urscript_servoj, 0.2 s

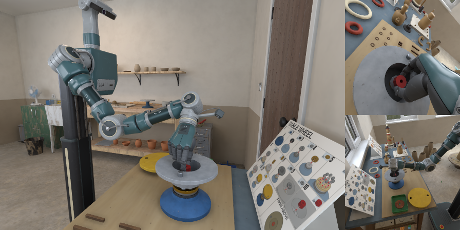R joints 37 0 -8 75 -36 -115 87, 589 -227 140, 0 0 -100, -10 -99 0, 14, tips 16 26 125, 15 66 125, 7 45 63, -10 43 56, -22 42 51. Torso joints 798. Base. Camera 701 -738 400, -29 94 -17, 95 30 1
servoj([0.6394, -0.0054, -0.1330, 1.3151, -0.6242, -2.0119, 1.5243])
rq_move(217)
set_thumb([0.016, 0.026, 0.125])
set_index([0.015, 0.066, 0.125])
set_middle([0.007, 0.045, 0.063])
set_ring([-0.010, 0.043, 0.056])
set_little([-0.022, 0.042, 0.051])
set_torso([0.798])
set_base([0.000, 0.000, 0.0000])

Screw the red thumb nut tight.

servoj([0.7492, -0.1796, 0.1533, 1.1258, -0.9238, -2.0209, 1.6919])
rq_move(255)
set_thumb([0.018, 0.044, 0.120])
set_index([0.018, 0.051, 0.120])
set_ring([-0.010, 0.042, 0.057])
set_little([-0.021, 0.041, 0.051])
set_base([0.000, 0.000, -0.0004])
